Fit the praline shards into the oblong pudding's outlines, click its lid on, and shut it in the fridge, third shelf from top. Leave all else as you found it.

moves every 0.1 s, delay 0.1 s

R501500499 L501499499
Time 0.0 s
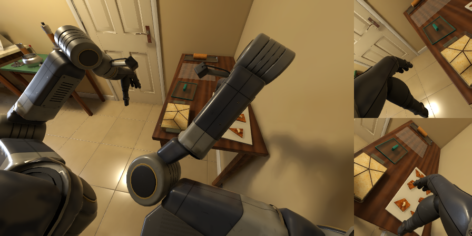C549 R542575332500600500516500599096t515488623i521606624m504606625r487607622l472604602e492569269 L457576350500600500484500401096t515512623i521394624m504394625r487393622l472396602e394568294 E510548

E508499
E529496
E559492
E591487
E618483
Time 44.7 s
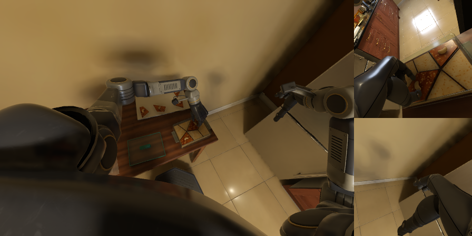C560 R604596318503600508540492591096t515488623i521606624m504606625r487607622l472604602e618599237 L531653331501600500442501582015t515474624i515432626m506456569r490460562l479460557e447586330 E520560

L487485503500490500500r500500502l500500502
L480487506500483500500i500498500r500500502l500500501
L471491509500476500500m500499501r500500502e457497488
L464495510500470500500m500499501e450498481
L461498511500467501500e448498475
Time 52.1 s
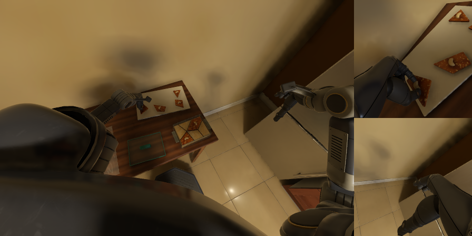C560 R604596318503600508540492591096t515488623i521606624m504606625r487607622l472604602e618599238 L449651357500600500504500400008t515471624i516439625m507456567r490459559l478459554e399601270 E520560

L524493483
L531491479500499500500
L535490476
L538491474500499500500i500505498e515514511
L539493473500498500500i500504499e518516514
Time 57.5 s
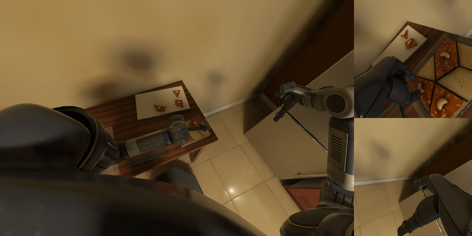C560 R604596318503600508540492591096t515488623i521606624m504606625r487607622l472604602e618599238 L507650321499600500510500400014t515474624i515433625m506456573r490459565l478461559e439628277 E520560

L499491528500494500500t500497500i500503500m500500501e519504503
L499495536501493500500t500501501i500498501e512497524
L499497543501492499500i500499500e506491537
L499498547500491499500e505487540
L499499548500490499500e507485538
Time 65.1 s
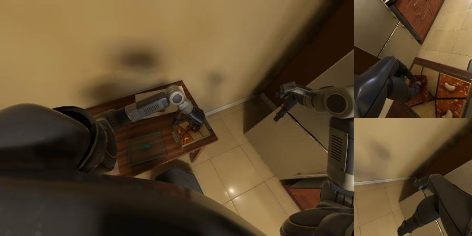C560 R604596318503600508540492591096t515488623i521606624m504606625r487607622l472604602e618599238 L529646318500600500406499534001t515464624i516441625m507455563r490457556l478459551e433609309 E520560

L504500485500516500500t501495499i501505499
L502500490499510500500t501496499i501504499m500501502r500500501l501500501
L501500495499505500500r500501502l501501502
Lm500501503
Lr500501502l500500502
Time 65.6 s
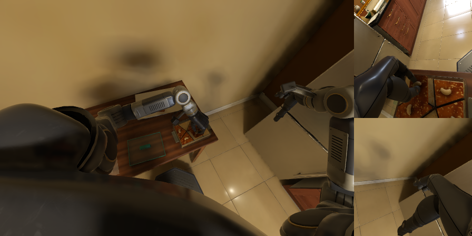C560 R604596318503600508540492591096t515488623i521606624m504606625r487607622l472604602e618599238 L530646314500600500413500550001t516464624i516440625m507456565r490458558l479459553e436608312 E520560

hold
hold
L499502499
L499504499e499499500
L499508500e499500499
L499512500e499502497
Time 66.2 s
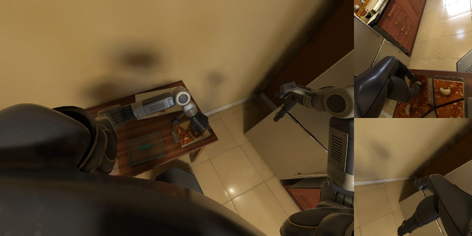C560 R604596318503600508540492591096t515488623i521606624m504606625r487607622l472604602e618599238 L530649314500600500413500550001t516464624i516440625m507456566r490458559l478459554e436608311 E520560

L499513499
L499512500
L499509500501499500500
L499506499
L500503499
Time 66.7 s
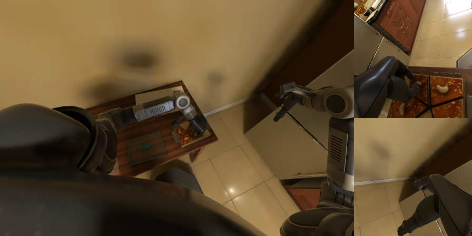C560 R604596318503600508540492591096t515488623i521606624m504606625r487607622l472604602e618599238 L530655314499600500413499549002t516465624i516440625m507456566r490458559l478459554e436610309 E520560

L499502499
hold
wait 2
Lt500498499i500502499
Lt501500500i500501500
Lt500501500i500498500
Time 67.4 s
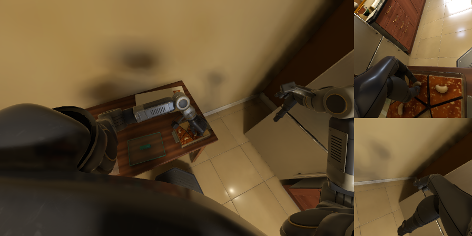C560 R604596318503600508540492591096t515488623i521606624m504606625r487607622l472604602e618599238 L530656314499600500413499549002t516465624i516440625m507456566r490458559l478459554e436610309 E520560

Lt500503500i500497500
Lt500503500i500497500
Lt500503500
Lt500502500m500500502r500501503l500501502
Li499500500r500501505l500501504
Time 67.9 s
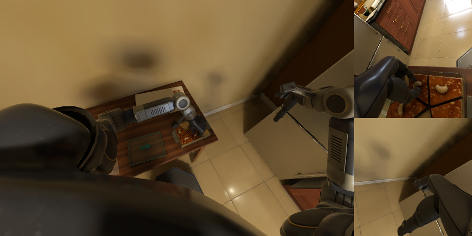C560 R604596318503600508540492591096t515488623i521606624m504606625r487607622l472604602e618599238 L530656314499600500413499549007t516468624i516437625m507456566r490458559l478459554e436610309 E520560

L500498499
L500495499m500500502r500501503l501501503
L499490501r500500502l501501502
L498486503500498500500t499501500m499500502r500500502
L496485507500493500500t499504500i500497500m499500502
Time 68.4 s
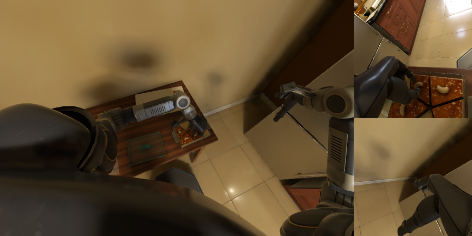C560 R604596318503600508540492591096t515488623i521606624m504606625r487607622l472604602e618599238 L530652314499600501413499549008t516469624i515436626m507456569r490460565l479461559e435609310 E520560

L494486515500486499500m500500502
L491489523500479499500m500500502
L489494531500473500500t500501500m500500502
L488497536500469500500m500500502e489504490
L487499538500466500500m500500502e491504489
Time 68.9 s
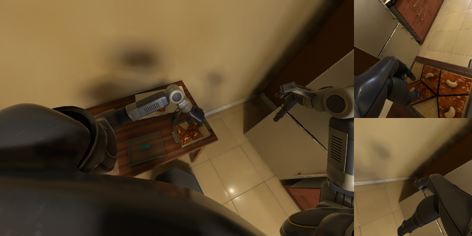C560 R604596318503600508540492591096t515488623i521606624m504606625r487607622l472604602e618599238 L526647327500600500401500513013t515473624i515433626m506456572r490460566l479461559e430611305 E520560

L487499539500466500500
L487499539500466500500
L487500539501465500500
L487499539501465500500
L487499538501466500500
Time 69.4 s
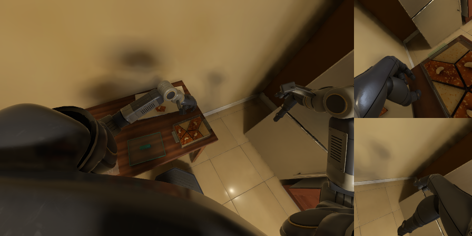C560 R604596318503600508540492591096t515488623i521606624m504606625r487607622l472604602e618599238 L519647349500600500414500449014t515473624i515433626m506456574r490460566l479461559e431615300 E520560

L487500539500466500500e512502506
L487500539500466500500e514499512
L487499539501466500500e517497514
L488500538501465501500e520494517
L488501538500465501500e522491520
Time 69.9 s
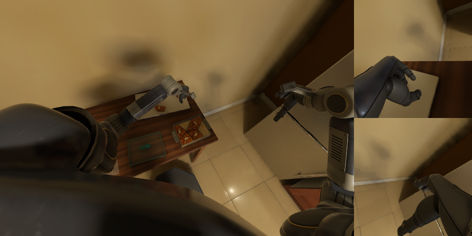C560 R604596318503600508540492591096t515488623i521606624m504606625r487607622l472604602e618599238 L512647372500600500464500407014t515473624i515433626m506456574r490460566l479461559e439614306 E520560

L488502539500466500500e524489522
L487504539501466500500e526486523
L488506536501468500500
L490506531501472500500
L492505523500479501500
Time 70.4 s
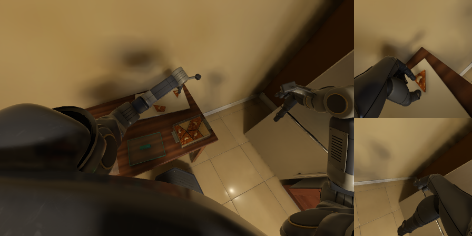C560 R604596318503600508540492591096t515488623i521606624m504606625r487607622l472604602e618599237 L505649393500600500526500404014t515473624i515433626m506456574r490460566l479461559e453607317 E520560

L494503515500486501500
L496501508501492500500
hold
hold
L500500499500500500500
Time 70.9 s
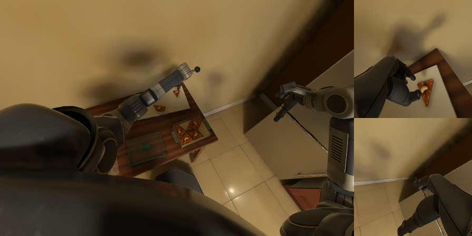C560 R604596318503600508540492591096t515488623i521606624m504606625r487607622l472604602e618599237 L503651399500600500544500410014t515473624i515433626m506456574r490460566l479461559e457604320 E520560

hold
hold
L499503499
L499507498
L499513498
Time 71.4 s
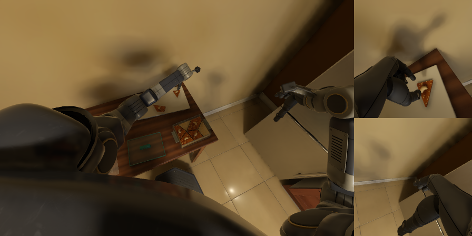C560 R604596318503600508540492591096t515488623i521606624m504606625r487607622l472604602e618599237 L503652399500600500544500410014t515473624i515433626m506456574r490460566l479461559e457604320 E520560

L499518498500499500500
L498518498
L498515499
L499510499
L500505499
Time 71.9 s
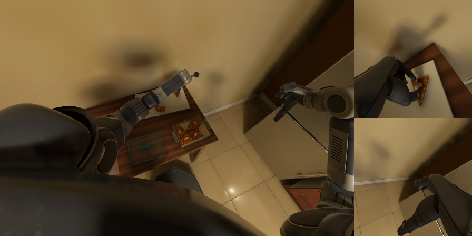C560 R604596318503600508540492591096t515488623i521606624m504606625r487607622l472604602e618599237 L503661399500600500545500411014t515473624i515433626m506456574r490460566l479461559e459606318 E520560

hold
L499500499
Lt500496500i500505500
Lt500495500
Lt500495500i500506500
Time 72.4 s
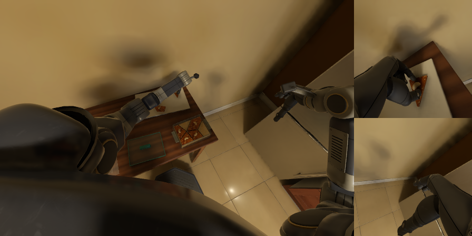C560 R604596318503600508540492591096t515488623i521606624m504606625r487607622l472604602e618599237 L503662399500600500545500411009t515470624i515436626m506456574r490460566l479461559e459606318 E520560

Lt500496500i500506500
Lt500501500i500506500
Li501506500
Li501507500
Lt501495499i501504498
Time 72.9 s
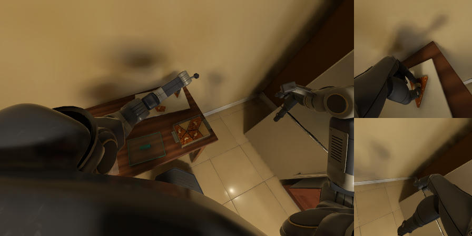C560 R604596318503600508540492591096t515488623i521606624m504606625r487607622l472604602e618599237 L503662399500600500545500411005t515470625i516444626m506456574r490460566l479461559e459606318 E520560

Lt501490498i501507497m500500498r500500498l500500499
Lt502485496i502510495m500500497r500500497l501500497
Lm500500497
Lt501488497i502511496m500500497r500500497l501499497
Lm500500497r500500497
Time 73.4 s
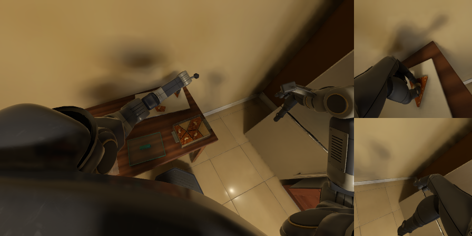C560 R604596318503600508540492591096t515488623i521606624m504606625r487607622l472604602e618599237 L503662399500600500545500411002t515467624i517444625m506456571r490460563l479461556e459606318 E520560

Lm500500497l500500498
Lm500500497r500500497l500500498
L499498499
L499496499m500500497r500499497l500499498
L499491499
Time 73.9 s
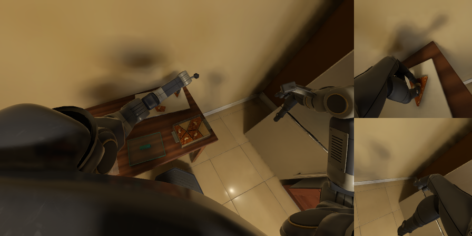C560 R604596318503600508540492591096t515488623i521606624m504606625r487607622l472604602e618599237 L503661399500600500545500411002t515467624i517444625m506456566r490460559l479460553e459606318 E520560

L499486499m500500497l500499498
L499482499m500499498r500499498e496494505
L499480499
L499483500
L500489499m500500499r499498499l500499500
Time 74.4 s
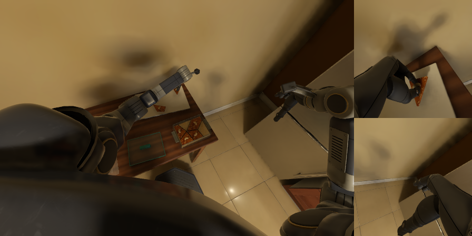C560 R604596318503600508540492591096t515488623i521606624m504606625r487607622l472604602e618599237 L503653399500600500545500411002t515467624i517444625m507455563r490458556l478459551e457604320 E520560

hold
L499498499
hold
hold
L500499497500504499500
L500498494500509499500
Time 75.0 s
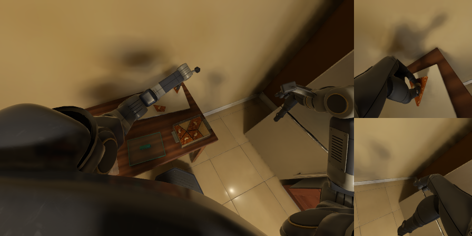C560 R604596318503600508540492591096t515488623i521606624m504606625r487607622l472604602e618599237 L503651399500600500543500410002t515467624i517444625m507455563r490457556l478458551e456604320 E520560

L500497489500516500500
L501496485500522500500
L502495482500528500500
L503495479500532500500e473508485
L503495478500534499500e473505486
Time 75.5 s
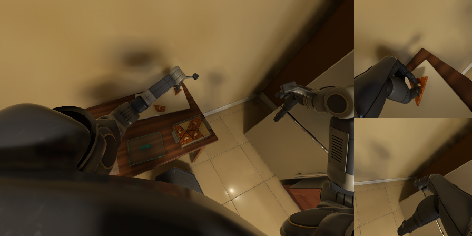C560 R604596318503600508540492591096t515488623i521606624m504606625r487607622l472604602e618599237 L504649390500600500499500400002t515467624i517444625m507455563r490457556l478458551e444610312 E520560

L503495478499535499500e476504488
L503495478500535500500e479501491
L503495478500534500500
L503495478499534500500
L503494478500535500500
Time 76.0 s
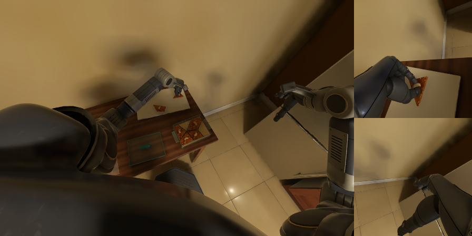C560 R604596318503600508540492591096t515488623i521606624m504606625r487607622l472604602e618599237 L507647378500600499437499422002t515467624i517444625m507455563r490457556l478458551e433610307 E520560

L502495478500535500500t502489497
L502496478499535500500
L503497478499535500500e495490509
L503499478500534500500e498490510
L503500478500534500500e503490511
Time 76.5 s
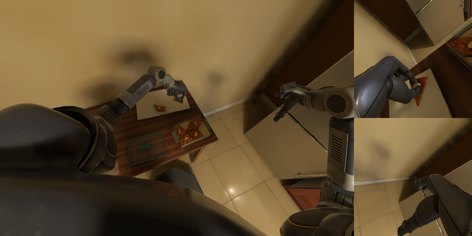C560 R604596318503600508540492591096t515488623i521606624m504606625r487607622l472604602e618599238 L508645366499600500403499478002t515467624i517444625m507455563r490457556l478458551e429606310 E520560

L503500478499535500500
L503500478499535500500
L503500478500535500500
L503500478500534500500
L503500478500534500500
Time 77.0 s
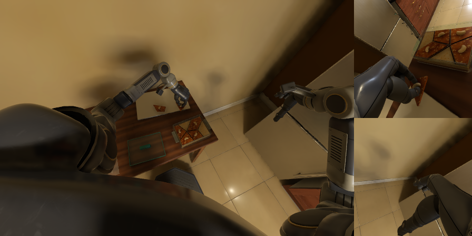C560 R604596318503600508540492591096t515488623i521606624m504606625r487607622l472604602e618599237 L510646355499600500410499543002t515467624i517444625m507455563r490457556l478458551e434602316 E520560

L503500478500535500500e516488516
L503500478500535500500e517487516
L503500478500534500500e520489514
L503500478500534500500e521491512
L503500478499534500500e522491511
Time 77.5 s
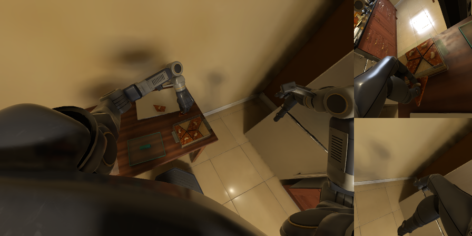C560 R604596318503600508540492591096t515488623i521606624m504606625r487607622l472604602e618599237 L512646344499600500450499587002t515467624i517444625m507455563r490457556l478458551e441597322 E520560

L503500478499534500500e523491509
L503500478500534500500e522490508
L503501479500533500500e520483511
L503501481500530500500e517478513
L502500484500525500500e515482510
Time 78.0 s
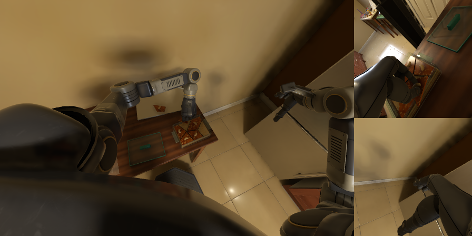C560 R604596318503600508540492591096t515488623i521606624m504606625r487607622l472604602e618599237 L514647331500600500518500598002t515467624i517444625m507455563r490457556l478458551e454588330 E520560

L501499488500517500500e512490505
L500499492500510500500e508492503
L499500496500505500500e505495502
Le502498501
hold
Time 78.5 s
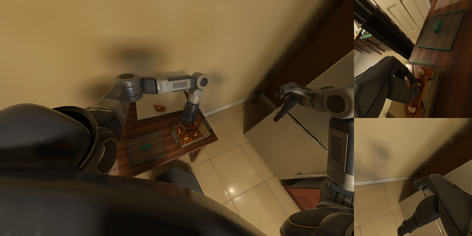C560 R604596318503600508540492591096t515488623i521606624m504606625r487607622l472604602e618599237 L515646328500600501537500593002t515467624i517444625m507455563r490457556l478458551e457584331 E520560

hold
L499502499
L499505499
L499508499500501500500t502488496i501510496
L499511499
L500513499
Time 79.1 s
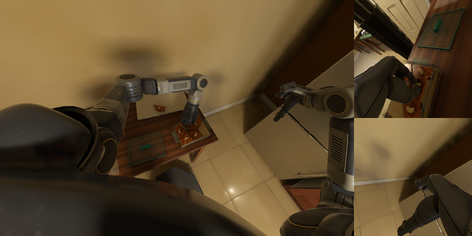C560 R604596318503600508540492591096t515488623i521606624m504606625r487607622l472604602e618599237 L515649328499600500537500593002t515466624i516444625m507455563r490457556l478458551e458586331 E520560

L500512500
L499509500
L499506499
L499504499
L499502499
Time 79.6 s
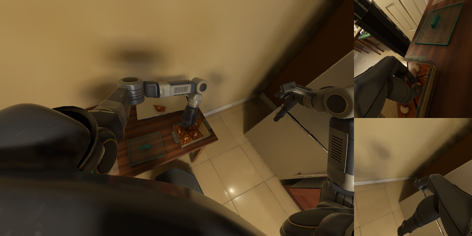C560 R604596318503600508540492591096t515488623i521606624m504606625r487607622l472604602e618599237 L515655328499600500537500593002t515466624i516443625m507455563r490457556l478458551e459588330 E520560

hold
hold
Lt501492498i501508498
Lt500497499i500503499
Lt500501500i500499500
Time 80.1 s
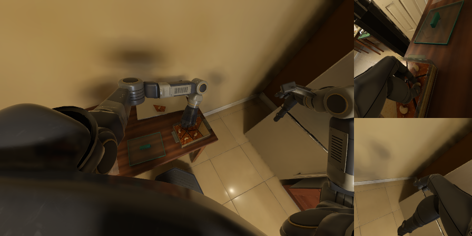C560 R604596318503600508540492591096t515488623i521606624m504606625r487607622l472604602e618599237 L515655328499600500537500593002t515466624i516443626m507455563r490457556l478458551e459588330 E520560

Lt500502500i500498500
Lt500503500i499497500
Lt500503500i499497500
Li499497500m500500501r500500501
Lt501500500i499496500m500500502r500501502l500500503
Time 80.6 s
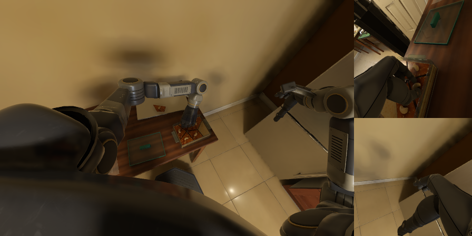C560 R604596318503600508540492591096t515488623i521606624m504606625r487607622l472604602e618599237 L515655328499600500537500593008t515470624i515439626m507455563r490457556l478458551e459588330 E520560

Lt500499500m500501507r500502506l501502505
Lm500501505r500501504l501502506
Lm500501507r500502506
L499497499m500500505r500501505
L499493499m500500505r500501503l500500502
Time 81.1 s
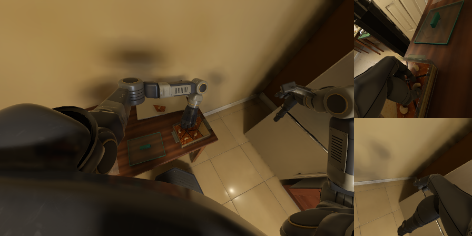C560 R604596318503600508540492591096t515488623i521606624m504606625r487607622l472604602e618599237 L515655328499600500537500593008t515470624i515436626m507457571r490460564l479460558e459588330 E520560

L498489501500499500500t500501500r500500502
L496486502500497500500t500504500i500497499
L491485506500491500500l501501501e485493502
L485486511500485500500i500498500e478494501
L479491516500478500500e471500497
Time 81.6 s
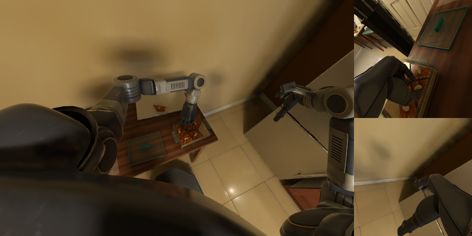C560 R604596318503600508540492591096t515488623i521606624m504606625r487607622l472604602e618599237 L511648331499600501524500597013t515473624i515433625m507456574r490460566l479461560e452585331 E520560

L475495520500472499500e465504493
L472498523500469499500e463505490
L471499524500468500500e464505488
L471500524500467500500e466505486
L471500524500467500500e468505484
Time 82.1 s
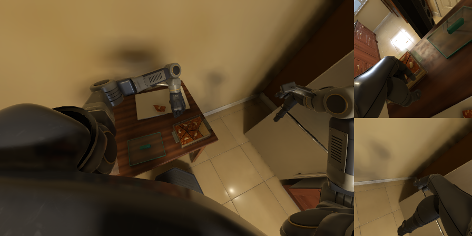C560 R604596318503600508540492591096t515488623i521606624m504606625r487607622l472604602e618599237 L497647344500600500466500594014t515473624i515433626m507456574r490460566l479461560e432588324 E520560

L471501524500467500500e470505482
L471502524500467500500e473506481
L471504524501467500500e476507481
L472506524501468500500e480507482
L476506520500472500500e485506484
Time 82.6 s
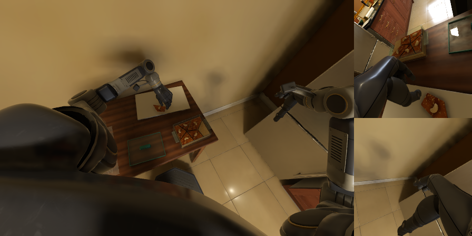C560 R604596318503600508540492591096t515488623i521606624m504606625r487607622l472604602e618599237 L481649358500600500416500555014t515473624i515433626m507456574r490460566l479461560e417592314 E520560

L480505516500477500500
L486504511501484500500
L491503507501490500500
hold
hold
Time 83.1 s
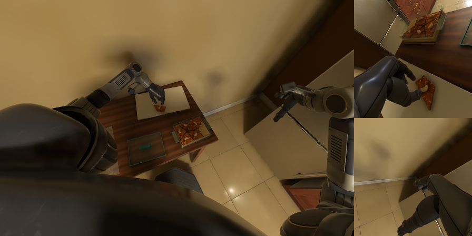C560 R604596318503600508540492591096t515488623i521606624m504606625r487607622l472604602e618599237 L474651364500600500404500530014t515473624i515433626m507456574r490460566l479461560e414594309 E520560

L500499499
hold
L500500499
L500503498
L500508498
L500514498500499500500
L500518498
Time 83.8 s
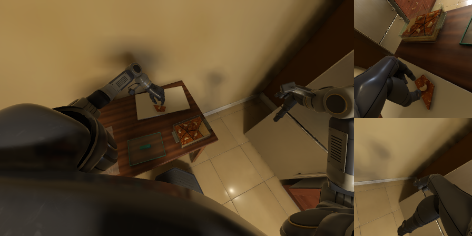C560 R604596318503600508540492591096t515488623i521606624m504606625r487607622l472604602e618599237 L474654364500600500405500530014t515473624i515433626m507456574r490460566l479461560e414596308 E520560

L499517498
L500514499
L500510499
L500505499
Le500497503
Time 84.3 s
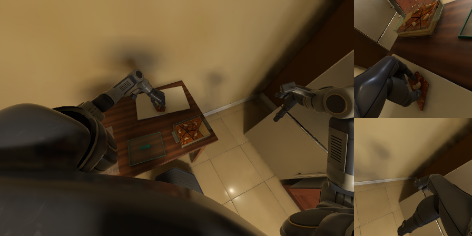C560 R604596318503600508540492591096t515488623i521606624m504606625r487607622l472604602e618599237 L474662364500600500404500529014t515473624i515433626m507456574r490460566l479461560e416599308 E520560

hold
hold
hold
Lt500495500i500506500
hold
Lt500495500i501506500
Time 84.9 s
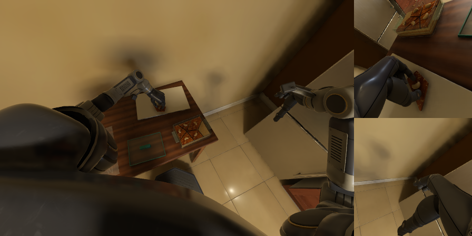C560 R604596318503600508540492591096t515488623i521606624m504606625r487607622l472604602e618599237 L474662364500600500404500529010t515471624i515436626m507456574r490460566l479461560e416598308 E520560

Lt500496500i501506500
Lt500497500i501506500
Lt500496500i501506500
Lt500497499i500505498
Lt501492497i501508496m500500498r500500498l500500498
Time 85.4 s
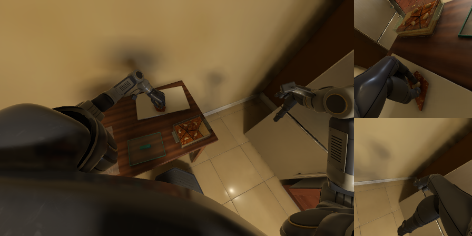C560 R604596318503600508540492591096t515488623i521606624m504606625r487607622l472604602e618599237 L474662364500600500404500529003t515468625i516442627m507456574r490460566l479461560e416598308 E520560

Lt501488496i502511495m500500497r500500497
Lm500500497l501500497
Lm500500497r500500497
Lm500500497r500500497l501499497
Lm500500497
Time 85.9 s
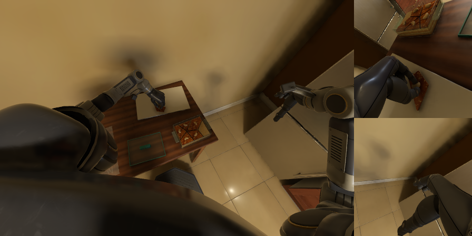C560 R604596318503600508540492591096t515488623i521606624m504606625r487607622l472604602e618599237 L474662364500600500404500529002t514466624i516443625m507456571r490460563l479461557e416598308 E520560

Lt502490497m500500497r500500497l500500498
Lm500500497l500500498
L500498499m500500497r500499497l500500498
L500494499
L500488499m500500497r500499498l500499498
